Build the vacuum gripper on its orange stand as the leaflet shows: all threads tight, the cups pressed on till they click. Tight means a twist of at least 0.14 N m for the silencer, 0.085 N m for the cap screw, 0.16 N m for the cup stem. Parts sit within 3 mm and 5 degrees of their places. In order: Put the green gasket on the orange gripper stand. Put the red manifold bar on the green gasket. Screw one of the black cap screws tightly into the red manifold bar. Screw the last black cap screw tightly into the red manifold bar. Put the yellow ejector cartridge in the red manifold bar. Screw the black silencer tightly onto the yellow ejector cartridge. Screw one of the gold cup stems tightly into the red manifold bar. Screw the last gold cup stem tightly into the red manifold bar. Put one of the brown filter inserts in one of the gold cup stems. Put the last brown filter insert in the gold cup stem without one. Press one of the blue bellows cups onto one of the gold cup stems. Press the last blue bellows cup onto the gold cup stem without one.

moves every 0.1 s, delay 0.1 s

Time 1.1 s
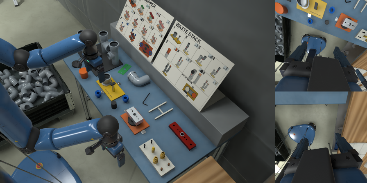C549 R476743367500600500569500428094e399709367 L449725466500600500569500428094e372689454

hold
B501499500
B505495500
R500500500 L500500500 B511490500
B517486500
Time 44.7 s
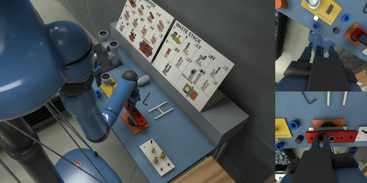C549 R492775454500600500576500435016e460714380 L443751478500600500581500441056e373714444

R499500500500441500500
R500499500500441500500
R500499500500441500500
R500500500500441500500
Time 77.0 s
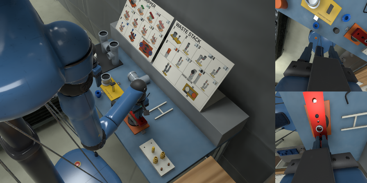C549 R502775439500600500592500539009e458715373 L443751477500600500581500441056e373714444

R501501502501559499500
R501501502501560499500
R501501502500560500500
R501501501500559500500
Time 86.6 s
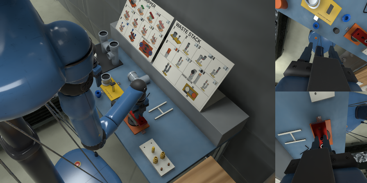C549 R502775439500600500430500428016e458715373 L443751477500600500581500441056e373714444

R500500500500441500500
R500500500500441500500
R500500500500441500500
R500500500500442500500
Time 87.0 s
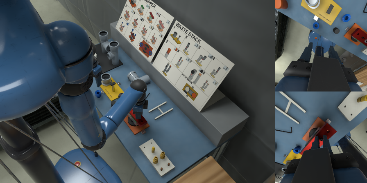C549 R502775439500600500501500400016e458715372 L443751477500600500581500441056e373714444

R500499500500442500500
R500499500500441500500
R500500500500441500500
R500500500499441500500
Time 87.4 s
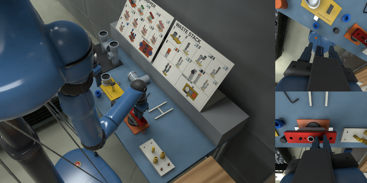C549 R502775439500600500579500438016e458715372 L443751477500600500581500441056e373714444

R500500500500441500500
R500500500500441500500
R500500500500441500500
R499499500500441500500
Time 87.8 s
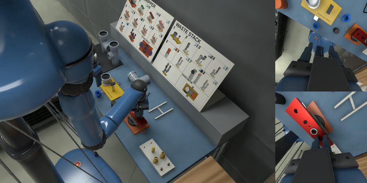C549 R502775439500600500597500523016e458715373 L443751477500600500581500441056e373714444

R499499500500442500500
R500500500500442500500
R500500500500441500500
R500500500500441500500
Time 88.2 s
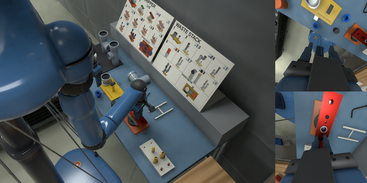C549 R502775439500600500532500595016e458715373 L443751477500600500581500441056e373714444

R500500500500441500491
R500500500500441500500
R500500500501445500484
R500499500501466500500
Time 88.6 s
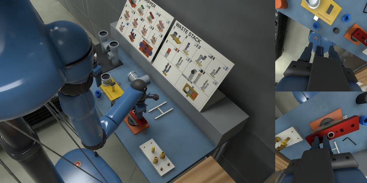C549 R502775439500600500456500590010e458715373 L443751477500600500581500441056e373714444

R500499500500493500500
R500499500500523500500
R500499500500547500500
R500499500500557500500
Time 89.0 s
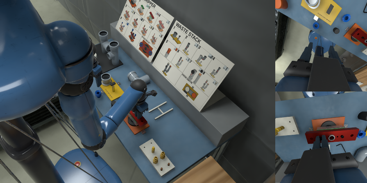C549 R502775439500600500443500582008e458715373 L443751478500600500581500441056e373715444

R500500500500559500500
R500500500500559500500
R500500501500559500500
R500500501500559500500
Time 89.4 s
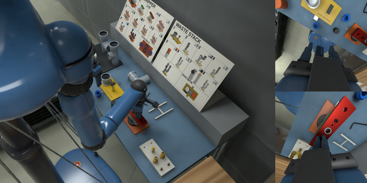C549 R502775439500600500528500596008e458715372 L443751477500600500581500441056e373714444

R500499501500559500500
R500499501500558500500
R500499501500558500500
R500500502500559500500
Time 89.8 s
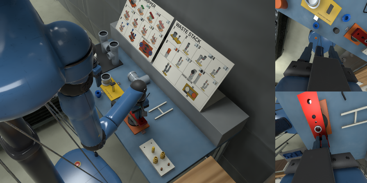C549 R502775439500600500592500538008e458715372 L443751477500600500581500441056e373715444

R501500502500559500500
R501500502500559500500
R501500502500559499500
R501500501500558499500
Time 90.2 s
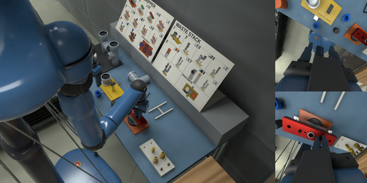C549 R501775439500600499581500442008e458715373 L443751477500600500581500441056e373714444

R501499501501559499500
R502499501501559499500
R502499501500559500500
R502500501500559500500
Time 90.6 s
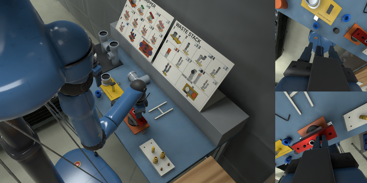C549 R501775439500600500517500401008e458715372 L443751478500600500581500441056e373715444

R502500501500559499500
R502499501500559499500
R502499500500559499500
R501499500500559499500
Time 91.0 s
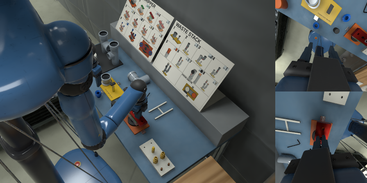C549 R501775439499600500433499425008e458715373 L443751477500600500581500441056e373714444

R501499500500559499500
R501499500500558499500
R501499500500554500515
R501499500500534500508
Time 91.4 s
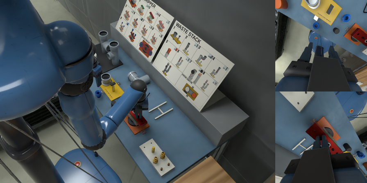C549 R502775439500600500401500515008e458715373 L443751478500600500581500441056e373715444

hold
hold
R499500500500500500500
hold
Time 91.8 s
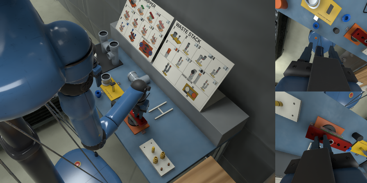C549 R502775439500600500406499535016e458715373 L443751477500600500581500441056e373714444

hold
hold
R500500499500475500500
R500500499500450500500
R500500500500442500500
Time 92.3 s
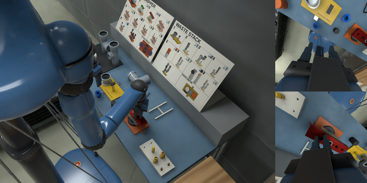C549 R502775439500600500400500509016e458715373 L443751477500600500581500441056e373714444

R500500500500442500500
R500500500500441500500
R500500500500441500500
R500500500500441500500
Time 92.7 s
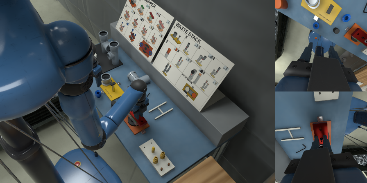C549 R502775439500600500430500428016e458715373 L443751477500600500581500441056e373714444

R500499500500441500500
R500499500500442500500
R500500500500442500500
R500500500500441500500
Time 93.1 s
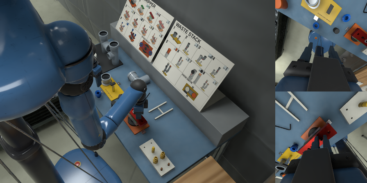C549 R502775439500600500512500401016e458715373 L443751477500600500581500441056e373714444

R500500500500441500500
R500500500500441500500
R500500500500441500500
R500500500500441500500
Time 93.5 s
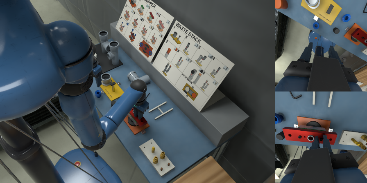C549 R502775439500600500585500448016e458715373 L443751477500600500581500441056e373714444

R500499500500441500500
R500499500500441500500
R500500500500442500500
R500500500500442500500
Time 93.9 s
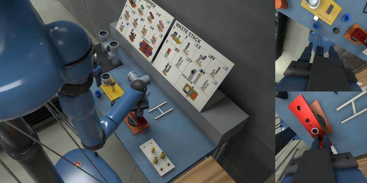C549 R502775439500600500594500534016e458715372 L443751477500600500581500441056e373714444

R500500500500441500500
R500500500500441500500
R500500500500441500500
R500499500500441500500
